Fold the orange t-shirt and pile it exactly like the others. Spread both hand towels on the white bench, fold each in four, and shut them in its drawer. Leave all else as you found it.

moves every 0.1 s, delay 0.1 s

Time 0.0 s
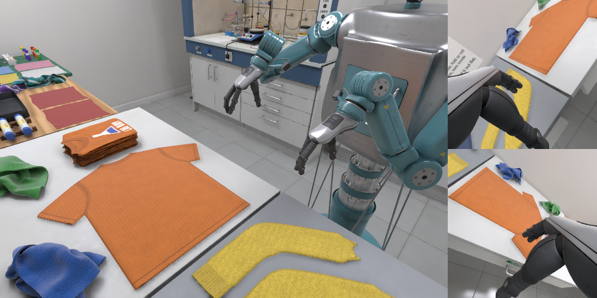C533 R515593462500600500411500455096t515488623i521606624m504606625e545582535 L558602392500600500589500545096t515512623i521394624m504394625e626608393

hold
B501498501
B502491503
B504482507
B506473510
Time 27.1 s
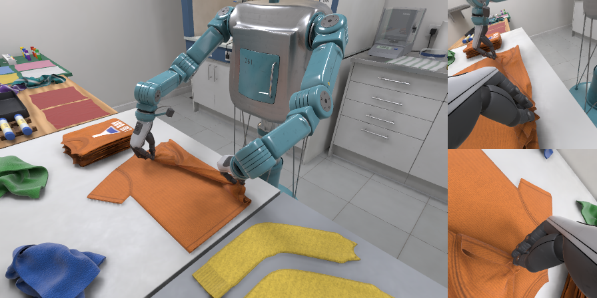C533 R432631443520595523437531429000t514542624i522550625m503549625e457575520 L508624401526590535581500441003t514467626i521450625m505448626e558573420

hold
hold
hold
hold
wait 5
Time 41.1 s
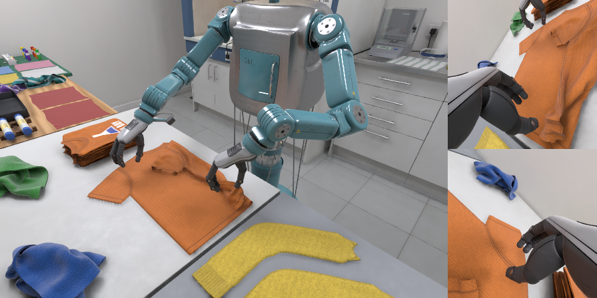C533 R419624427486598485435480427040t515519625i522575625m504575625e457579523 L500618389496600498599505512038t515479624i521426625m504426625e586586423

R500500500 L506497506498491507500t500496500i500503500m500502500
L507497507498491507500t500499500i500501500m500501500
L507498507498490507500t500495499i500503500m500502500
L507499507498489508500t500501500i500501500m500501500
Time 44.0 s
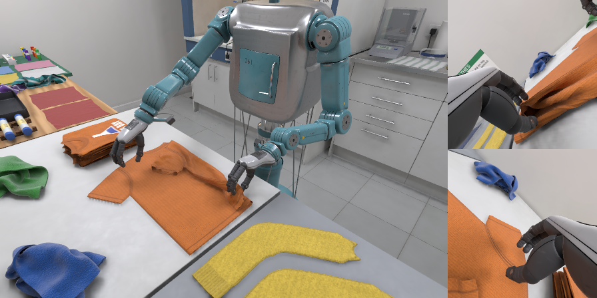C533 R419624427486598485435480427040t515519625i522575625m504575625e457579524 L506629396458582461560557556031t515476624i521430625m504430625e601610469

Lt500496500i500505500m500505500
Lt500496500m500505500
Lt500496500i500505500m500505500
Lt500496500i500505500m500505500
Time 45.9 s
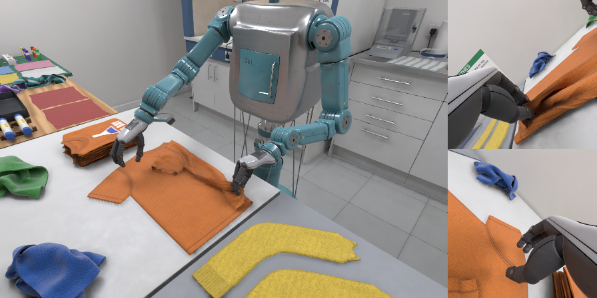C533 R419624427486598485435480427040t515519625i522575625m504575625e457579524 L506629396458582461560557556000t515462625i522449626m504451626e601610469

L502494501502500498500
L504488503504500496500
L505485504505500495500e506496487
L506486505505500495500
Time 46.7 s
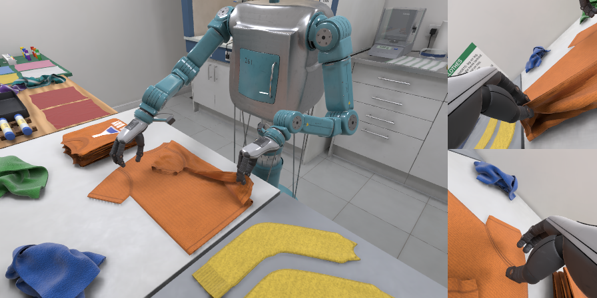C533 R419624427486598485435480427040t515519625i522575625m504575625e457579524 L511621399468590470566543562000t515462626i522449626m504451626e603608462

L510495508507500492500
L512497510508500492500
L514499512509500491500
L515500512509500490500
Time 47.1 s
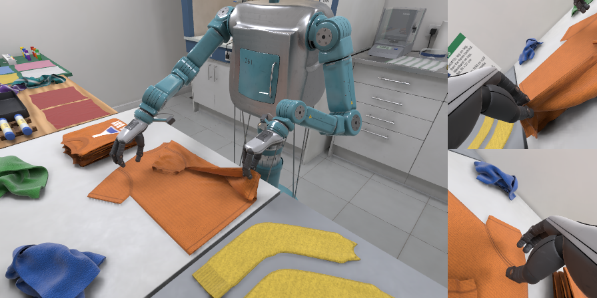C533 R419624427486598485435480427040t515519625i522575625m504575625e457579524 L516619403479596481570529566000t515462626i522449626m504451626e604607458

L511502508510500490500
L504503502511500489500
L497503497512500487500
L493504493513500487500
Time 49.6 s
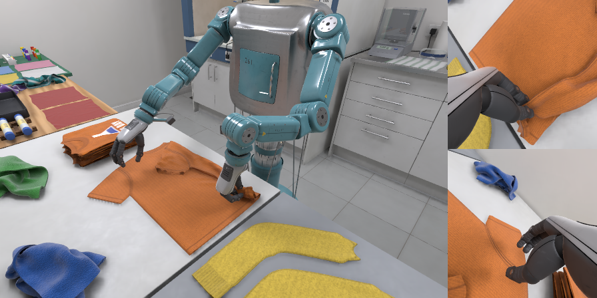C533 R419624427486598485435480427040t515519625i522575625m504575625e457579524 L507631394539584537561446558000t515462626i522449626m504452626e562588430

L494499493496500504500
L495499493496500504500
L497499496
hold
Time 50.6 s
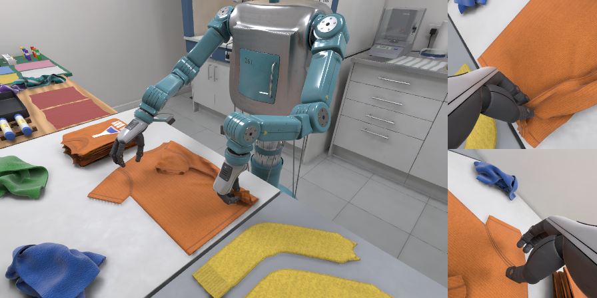C533 R419624427486598485435480427040t515519625i522575625m504575625e457579524 L505630391533589531565454561000t515462625i522449626m504451626e563589430

L500500499494500506500t500520500i500479500m500478500
L500500499494500506500t500518500i500482499m500483500
L500500499494500507500t500509499m500490499
L500499499494500507500m500496500
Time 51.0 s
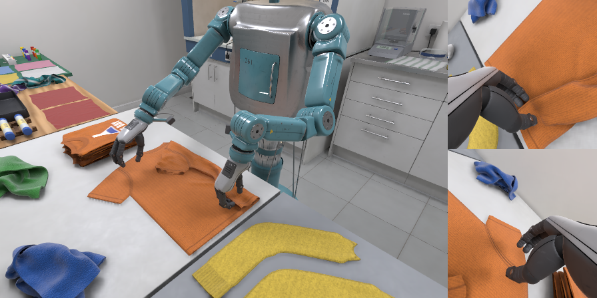C533 R419624427486598485435480427040t515519625i522575625m504575625e457579524 L504631391525594523568466565033t515478625i521429626m504430626e568593432

L500499499494500507500t500501500i500499500
L500500498493500507500
L500501498493500508500
L499501497492500508500
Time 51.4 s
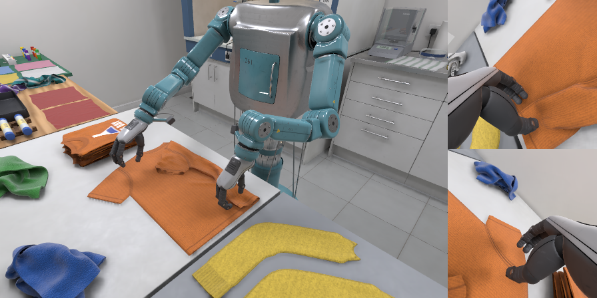C533 R419624427486598485435480427040t515519625i522575625m504575625e457579524 L504630390515598514571479567040t515481624i521425626m504426626e574596435

L499500497492500508500
L499500497492500508500
L499500496492500509500
L498501495492500509500
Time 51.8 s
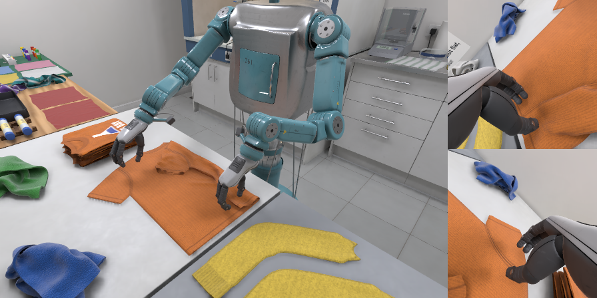C533 R419624427486598485435480427040t515519625i522575625m504575625e457579524 L503631388503600503573496569040t515481625i521425626m504426626e580599438

L497501495493500507500
L495501493494500505500
L492500490496500504500
L491500488497500504500
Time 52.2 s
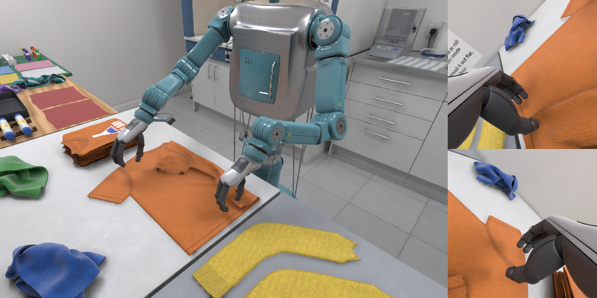C533 R419624427486598485435480427040t515519625i522575625m504575625e457579524 L501631385493599493572510568040t515481625i521425626m504426626e583602441

L490500487497500504500
L490500488497500503500
L491500489497500503500
L492499491
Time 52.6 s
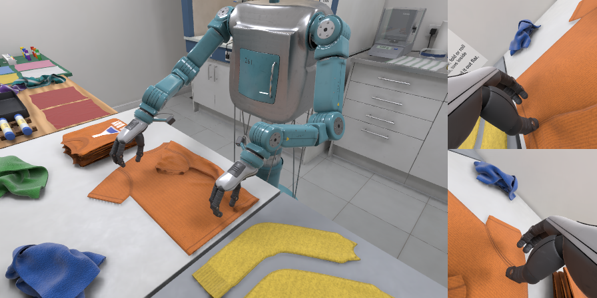C533 R419624427486598485435480427040t515519625i522575625m504575625e457579524 L497631380487599489572517568040t515481625i521425626m504426626e580601440

L493499493498500501500
L494497494
L495494495500500500500
L495491496
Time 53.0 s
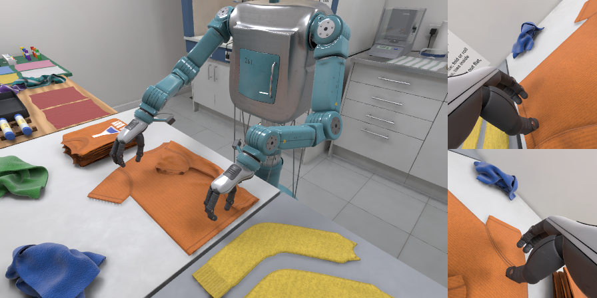C533 R419624427486598485435480427040t515519625i522575625m504575625e457579524 L494630376486598486571520567040t515481625i521425626m504426626e578600439

L496490497501500499500
L496489497
L497489498501500499500
L497488498
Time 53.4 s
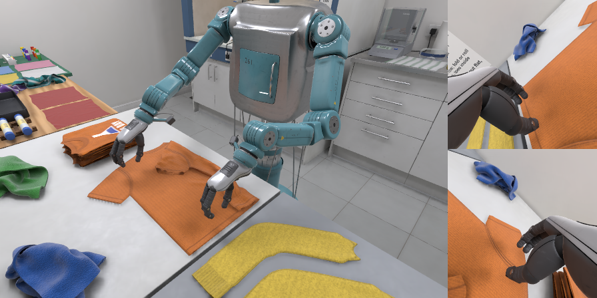C533 R419624427486598485435480427040t515519625i522575625m504575625e457579524 L492626375486598487572519567040t515481625i521425626m504426626e575598437

L497489499
L498493499
L499497500501500500500
hold
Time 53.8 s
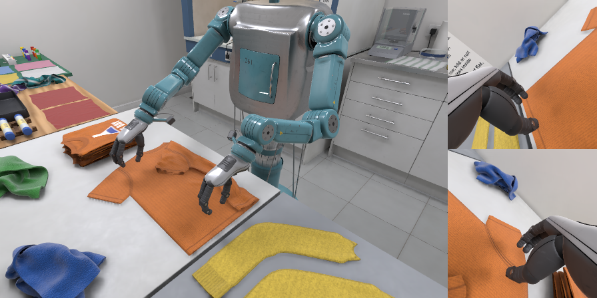C533 R419624427486598485435480427040t515519625i522575625m504575625e457579524 L491622374487598488572518567040t515481625i521425626m504426626e573596435

hold
hold
B503502500
B511510500
B522520500
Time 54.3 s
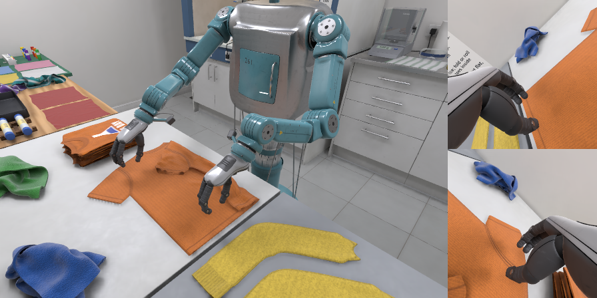C533 R419624426486598485435480427040t515519625i522575625m504575625e457579523 L491622374487598488572517568040t515481625i521425626m504426626e573596434

B531530500
B538536500
B541538500
L500500499 B540537500
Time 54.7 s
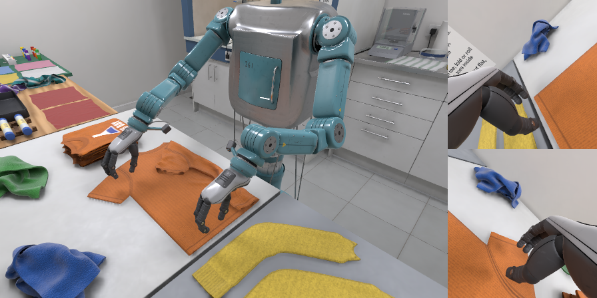C533 R419624409486598485435480427040t515519625i522575625m504575625e456579506 L490622357487598488572517568040t515481625i521425626m504426626e572596417

B534532500
B526525500
B516515500
hold
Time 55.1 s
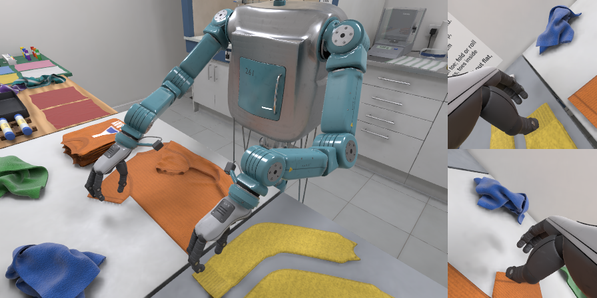C533 R417624387486598485435480427040t515519625i522575625m504575625e455579485 L489622335487599489572517568040t515481625i521425626m504426626e571596396

hold
hold
hold
hold
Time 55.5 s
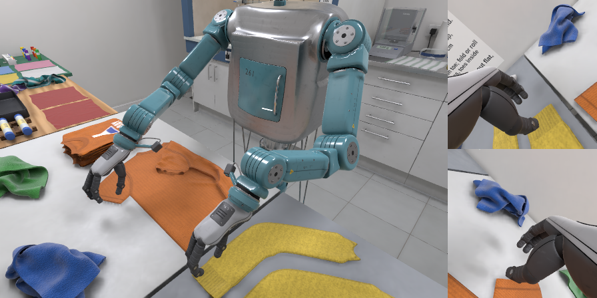C533 R417624386486598485435480427040t515519625i522575625m504575625e455579483 L489621334487598488572517568040t515481625i521425626m504426626e571596394

hold
hold
R496500504501501499500 L498500506501499500500
R493500507501502499500 L496500511501497499500
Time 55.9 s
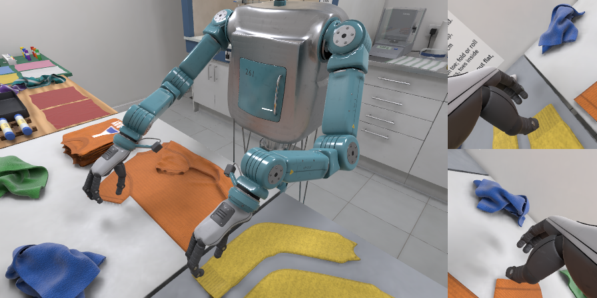C533 R417624386486598485435480427040t515519625i522575625m504575625e455579483 L489622334487598489572517568040t515481625i521425626m504426626e571596394

R490500509501503498500 L494501515501496498500
R490501510501503498500 L494500515501496499500
R489501510502504498500 L494501515502495499500
R490501510502504498500 L493502515502495498500
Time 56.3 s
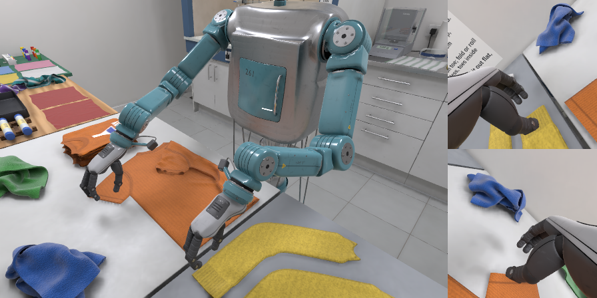C533 R414624390488598487432482429040t515519625i522575625m504575625e453579485 L487622339489599490568515571040t515481625i521425626m504426626e569598397

R489501511502504498500 L493503517502495498500
R488502512502504497500 L493503517502494498500
R488502511503505497500 L493504517503494498500e492501505
R489503510503505497500 L493504516503494498500e495498500
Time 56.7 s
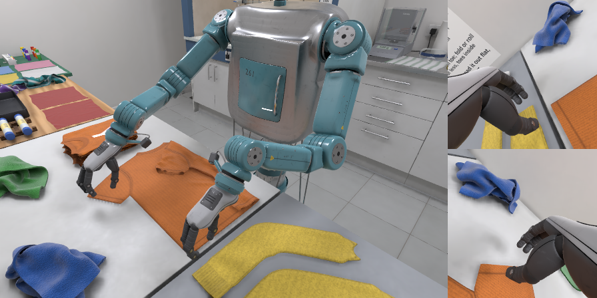C533 R409625394491599491427487433040t515519625i522575625m504575625e452579486 L484623346492599492563511577040t515481625i521425626m504426626e565599401

R490504510503505497500 L493505514503493498500e494498500
R490504510502505497500 L493506514503493498500e492498501
R491504508502505497500 L493507513503493498500e492498501
R492505507503505497500 L494507511502494498500e493498500
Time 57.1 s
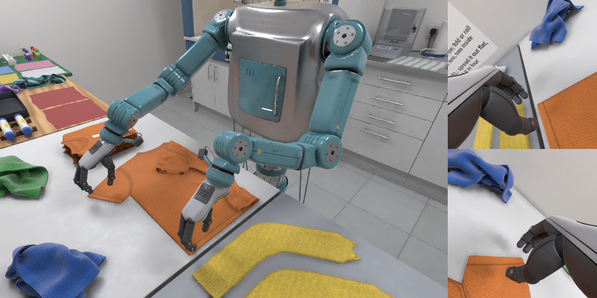C533 R405626399495600495422493438040t515519625i522575625m504575625e451577486 L481625353496600496555506583040t515481625i521425626m504426626e562599402

R494505506503505497500 L495508508502494498500e493497499
R495505505502505498500 L495507506502494498500e493497499
R495506505502503498500 L496507505502495498500e494497499
R496507504501502499500 L497508504502497499500e497498498
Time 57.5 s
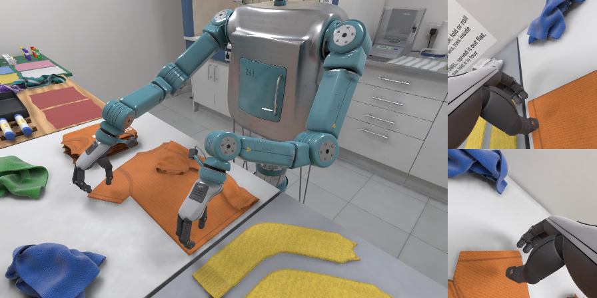C533 R402628402499600498417498444040t515519625i522575625m504575625e451575484 L479628357499600498547502588040t515481625i521425626m504426626e559598402

R497509503 L497510503e500498497
R498511502 L498511502e502499497
R499511501 L499511501e503499497
R500510500 L500510500e503499497
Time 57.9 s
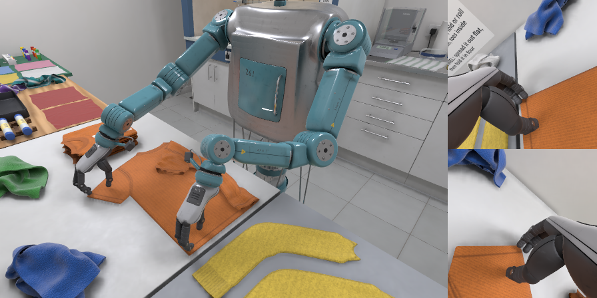C533 R401632403500600499416499445040t515519625i522575625m504575625e451575483 L478632358500600500545500589040t515481625i521425626m504426626e559597401

R501506500 Le502499497
L500502500
hold
Ri499500500 Lm500499500
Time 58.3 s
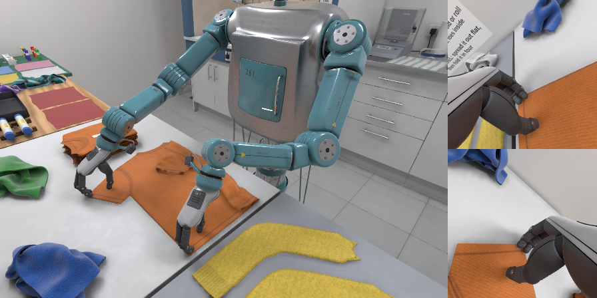C533 R401634403500600499417499445040t515519625i521575625m504575625e452575483 L478635358500600500545500589040t515481625i521425626m504426625e559596400

Rt500500499
Rt500506500i500495500m500495500 Lt500494500i500506500m500505500
R501503501 L501501501
R502503502t500504500i500495500m500495500 L501501502i500506500m500505500
Rt500505500i500495500m500495500 L501501502t500495500i500506500m500505500
R502503502t500505500i500495500m500495500 L501501502t500495500i500506500m500505500
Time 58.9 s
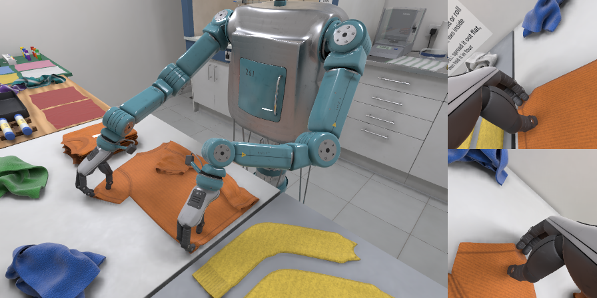C533 R401634403500600499417499445031t515524625i521570625m504570625e452576483 L478635359500600500545500589030t515476625i521431626m504431625e560597400

R502503502i500495500m500495500 L501501502t500495500i500506500m500505500
R502503502t500505500i500495500m500495500 L501501502t500495500i500506500m500505500
R502503502t500505500i500495500m500495500 Lt500495500i500506500m500505500
R502503502t500505500i500495500m500495500 L501501501t500495500i500506500m500505500
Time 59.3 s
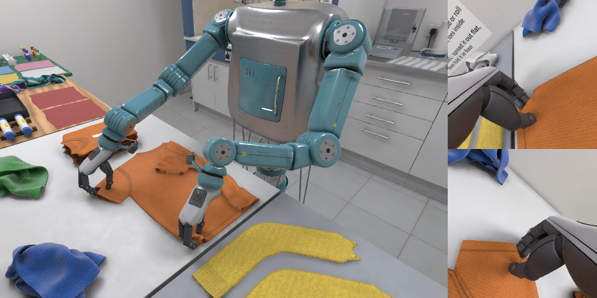C533 R402634404500600499417499445022t515528625i521565625m504564625e452577484 L479635360500600500545500589019t515471625i521438626m504437625e560597400

R501503503t501506500i500495500m500495500 L501501502t500494499i500507499m500505500
R501503503t501506500i500494500m500495500 L501501502t500494499i500507499m500505500
R502503502t500506500i500494500m500495500 L501501502t500495500i500506500m500505500
R502503502t500506500i500494500m500495500 L501501502t500496500i500505500m500505500
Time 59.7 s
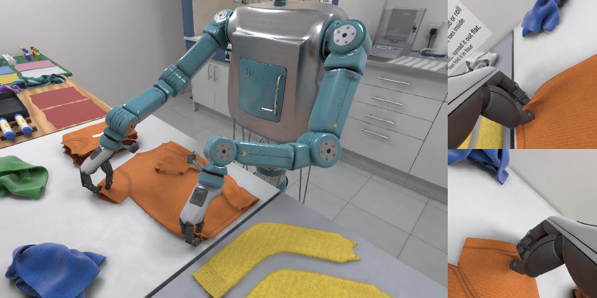C533 R403634404500600499417499445010t515533625i521558626m504558625e451578486 L479635360500600500545500589006t515465624i521446625m504443625e561598400

R502503502t500507500i500494500m500495500 L501501502t500495500i500506499m500505500
R501503502t500507499i500494499m500495500 Lt500494500i500506498m500505500
R501503502t500509499i500493498m500494500 Lt500493499m500505500
Rt500505499m500494499 Lt500495499i499503499
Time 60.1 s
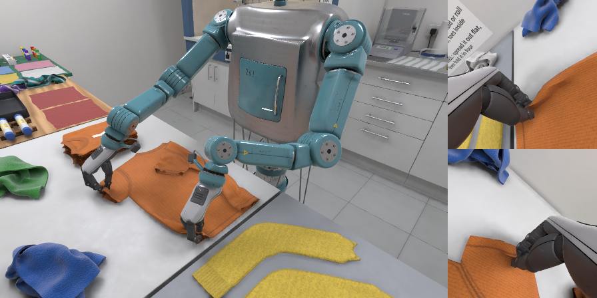C533 R404634405500600499417499445000t515538626i521553626m504553626e451579486 L479634361500600500545500589001t515464625i522448626m504448626e561598401

Rt501507498m500498499 Lt500491497i498506498m500503498
Rt501512496i499492497m500497497 Lt501487496i498509497m500503498
Rt501515495i498490497m500496497 Lt501485495i499511496m500504497
hold
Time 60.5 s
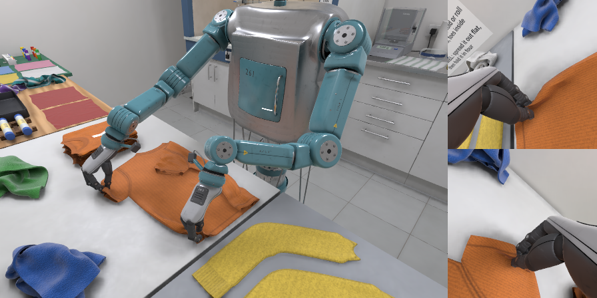C533 R404634405500600499417499445000t515539626i522552626m504551626e451579487 L479634361500600500545500589000t515464626i521448626m504449626e561598401

Lm501504498
hold
R500502501
R501495502500499501500 L500500501499501500500
R502487504499499502500 L500498502497503501500
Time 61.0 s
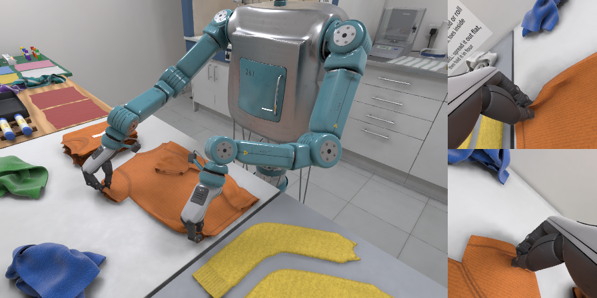C533 R404634405500600499417499445000t514539626i521552626m503551625e451579487 L480634361500600500545500589000t515464626i523449626m504449626e561598401

R503482504498498502500 L501496502496504502500
R504482504498498502500 L502495502496504502500
R505482505499498503500 L502495501496503502500
R506482506499498503500 L501496502496503502500
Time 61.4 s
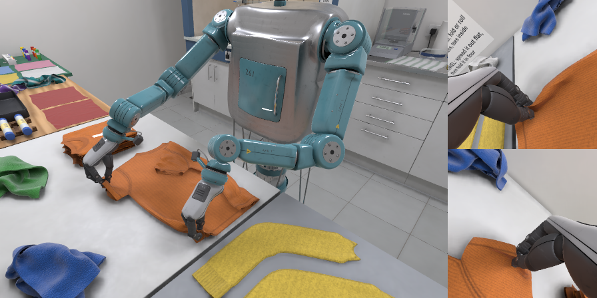C533 R405628406497600497418496443000t514539626i521552626m503551625e449581492 L480633362498600495549505587000t515464626i523449626m505449626e564599401

R506483507498497502500 L502496502497503503500
R507484508498497502500 L502495502497504503500
R509484509498498503500e493502516 L503495502496504502500
R511484510498498503500 L503496503496504502500
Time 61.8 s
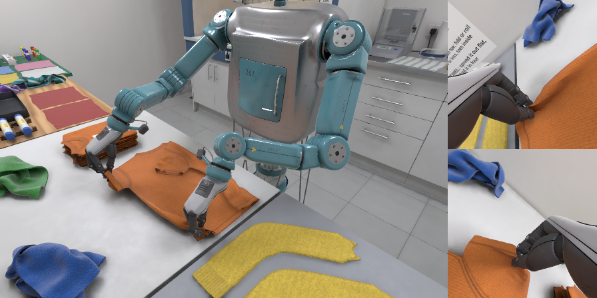C533 R408621409493600494421491440000t514539626i521552626m503551625e447583498 L480631362493599490553512584000t515464626i523449626m505449626e568600401

R513485512498497502500 L503496503497503502500
R514486514498497502500 L503496504497503503500
R515487515498498502500 L504496504496504503500
R515488515498498503500 L505496504496504502500
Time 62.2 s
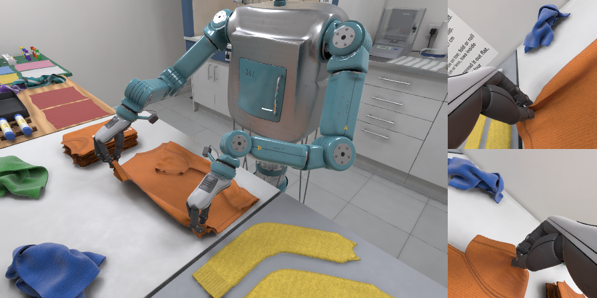C533 R413614414489599491423486437000t514539626i521552626m503551625e445585505 L482629364489598486556518581000t515464626i523449626m505449626e572601401

R516490516498498503500 L505497504496504502500
R517491517498497502500 L505497504497504503500
R518492517498497502500 L505497504497504503500
R519493518498497502500 L505497505496504503500
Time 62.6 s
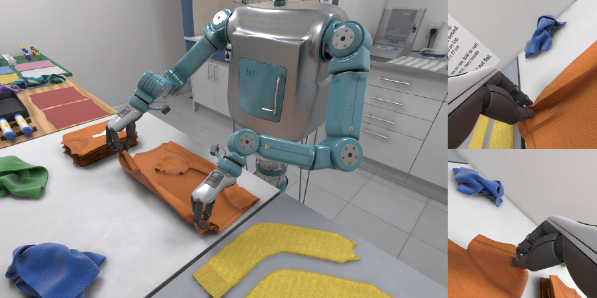C533 R420609420485598487426480436000t514539626i521552626m503551625e445587514 L483628365485597481560524576000t515464625i523449626m505449626e577602401

R519494519498498502500 L505497505496504503500
R518495519498498503500 L505498505497503503500
R519497518498497503500 L505499504497503503500
R519499518498497502500e501502522 L506500504496504503500
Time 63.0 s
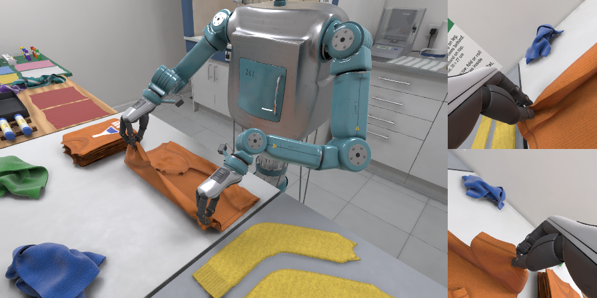C533 R428607428482597483429475434000t514539626i521552626m503551625e446589522 L485626367479595477563531571000t515464625i523449626m505449626e583602402

R519502519497498502500e502502523 L505500505496504503500
R520504519497498503500 L505501505497504504500
R520506519498497502500 L505501504497504504500
R519507518498497502500 L506501504497504503500
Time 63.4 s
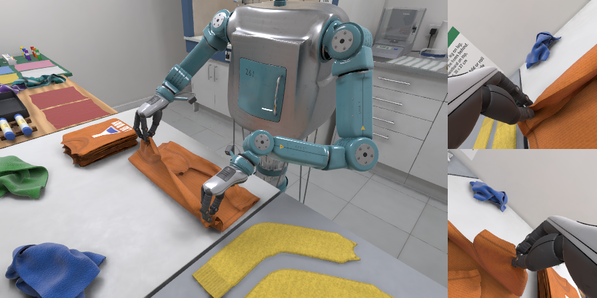C533 R436607436479595478433470432000t514539626i521552626m503551625e447591532 L487626369473593474565537566000t515464625i523449626m505449626e589602402

R517508517497497502500 L505501504496504503500
R516509516497497503500 L504501504496504504500
R514510514498498503500 L504502504497504503500
R512511512498498502500 L504502503497504503500
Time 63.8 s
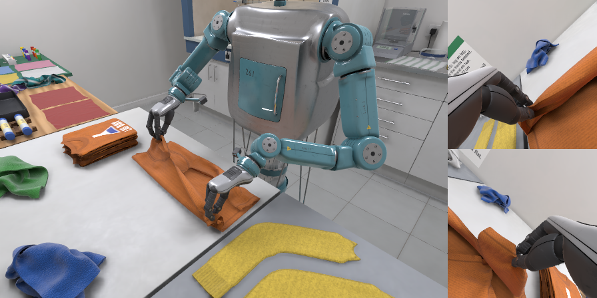C533 R443610443477594474437465431000t514539626i521552626m503551625e451592542 L489626370467590471567544560000t515464625i523449626m505449626e594602404

R510512511498497502500 L503502502497504504500
R510513510497497502500 L503502502497504504500
R509515509497497502500 L503504502498504504500
R508516507497497502500 L503504501497504504500
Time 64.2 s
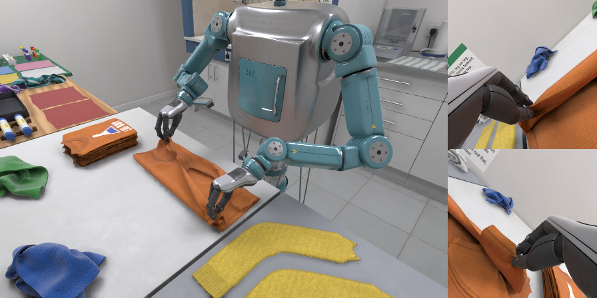C533 R448615447475592470441460430000t514539626i521552626m503551625e454593549 L490627371461587469568550554000t515464625i523449626m505449626e599602405

R506518507498498502500e506498514 L502505501497504504500e508498502
R506519506498498502500e506498512 L502505501497503503500
R504520505497498502500e507500511 L502505501497503503500
R504520504497498502500 L502505501498503503500
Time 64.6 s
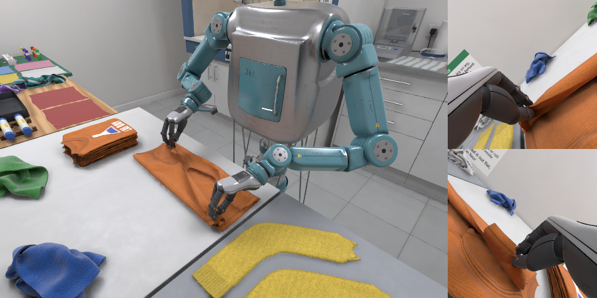C533 R451622450473590465445456429000t514539626i521552626m503551625e457592555 L491629372454583468568556548000t515464625i523449626m505449626e602601406

R502513503 L501503501499503502500
R501504501499499501500
hold
hold
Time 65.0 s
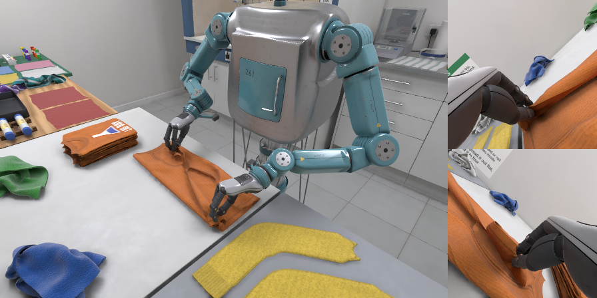C533 R452628451472588462447453429000t514539626i521552626m503551625e460593558 L491630372451581468568559544000t515464625i523449626m505449626e604602407

hold
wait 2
R496497496 L499499498
R492493492 L497499497
R489491490 L496498496
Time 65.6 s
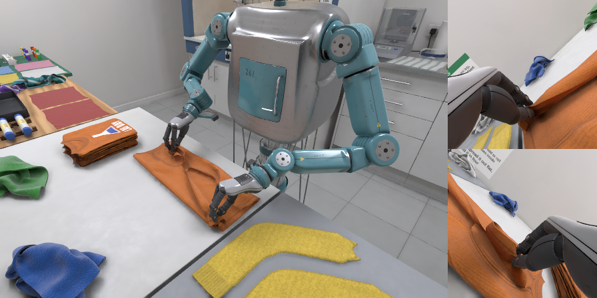C533 R451627450472588462447453429000t514539626i521552626m503551625e459593558 L491630372451581468568559544000t515464625i523449626m505449626e604602407

R489492489 L496498496
R488492489 L496498495
R488493489 L496498495
R489494490 L496498496
